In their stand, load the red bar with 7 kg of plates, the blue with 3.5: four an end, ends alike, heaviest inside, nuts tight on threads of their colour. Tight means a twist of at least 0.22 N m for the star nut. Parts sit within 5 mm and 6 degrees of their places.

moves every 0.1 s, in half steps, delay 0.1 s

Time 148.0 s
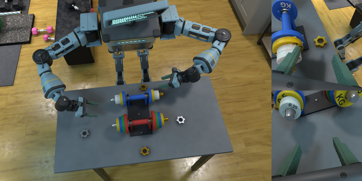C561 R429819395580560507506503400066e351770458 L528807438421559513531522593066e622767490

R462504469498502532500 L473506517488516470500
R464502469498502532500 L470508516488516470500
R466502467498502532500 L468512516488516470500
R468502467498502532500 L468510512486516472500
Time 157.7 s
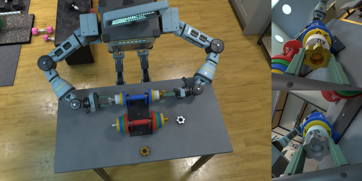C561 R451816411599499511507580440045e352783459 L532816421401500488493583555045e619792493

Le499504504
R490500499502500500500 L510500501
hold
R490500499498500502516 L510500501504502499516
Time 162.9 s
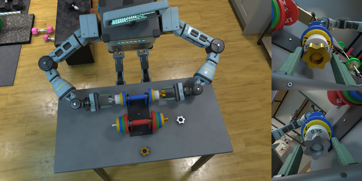C561 R451816411599500511509553416061e352787461 L531816421401500489490460591061e619790492

R500500500391500487500 L500500500609500513500
R500500500391500487500e501516508 L500500500610500511500e502478488
R500500500391498487500 L500500500610498511500
R500500500391498487500 L502500500609498513500
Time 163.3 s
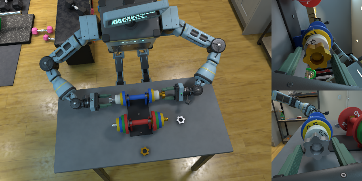C561 R451816411599500511510463408061e352792464 L531816421401500489497402521061e619785490

R502500500395500488500e503520508 L500500500605498512500e502480488
R502500500405500487460 L500500500595498511460
R500500500439500492460 L500500500560500506460
R498500500480500497460e503518508 L500500500520500503460
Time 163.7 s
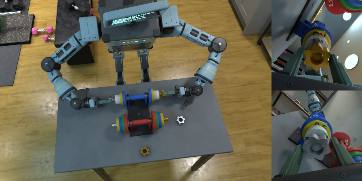C561 R451816411599500511505413451046e353797465 L531816421401500489505410456045e620781488

R500500500526500504460 L500502500476500497490
R500500500561500508490 L500502500439502492490
R500500500587500510490 L498502500411502490490e499512506
R500500500603500512490 L498502500397502488500
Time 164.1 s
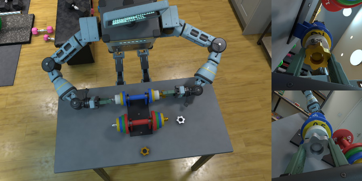C561 R451816411599499511508432427045e353797466 L531816421401500488502401485045e620783488

R500500500609500513500 L498500500391502485500
R500500500611500513500 L498500500391502485500
R500500500609500513500 L498500500391502485500e497514504
R500500500609500515500 L498500500391502485500
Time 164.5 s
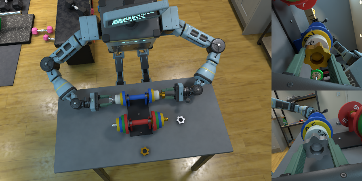C561 R451816411599499511511508401045e353794464 L531816421401499488493421561045e619787491

R500500500609500515500e500474486 L498500500391502485500
R500500500609500513500 L498500500391502485500
R500500500609500513500 L498500500391502485500
R500500500609500513500 L498500500391502485500e497516506
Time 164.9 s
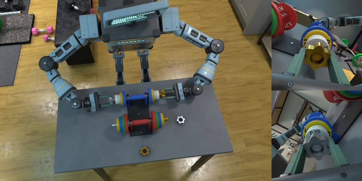C561 R452816411599500511506585448045e352788461 L531816421401499488488504599045e618793493

R500500500609498513500 L498500500391502485500
R500500500607498513500e502476486 L498500502391502485500
R500500500599500512500 L498500502399502486500
R500500500585500512500 L498500502415504488500
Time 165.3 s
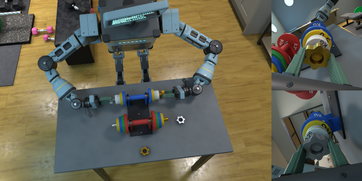C561 R452816411599500511499599517045e352785459 L531816421401499488491569572045e618796495

R500500500552498507500 L498502502451502491500
L498502502482502496500
hold
hold
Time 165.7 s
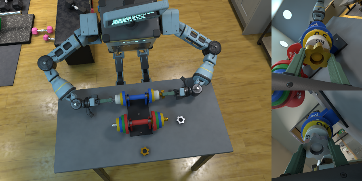C561 R452816411599500511495588547045e353783458 L531816421401499488493589546045e617799496

R498500500476500499516 L500502502524502499516
R498500500450500495500 L500502502552502503500
R500500500422498491500 L500498500578500507500
R500502500401498488500e501512504 L500500500600500510500
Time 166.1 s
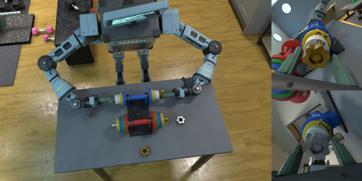C561 R452816411599500511498597523061e352784459 L530816421401500489492573568061e617798495

R500502500393500487500 L500500498607498513500
R500500500393500487500 L500500498609498513500e506476489
R500500502391500487500 L500500500609498513500
R500500500391500487500 L502498500609498513500
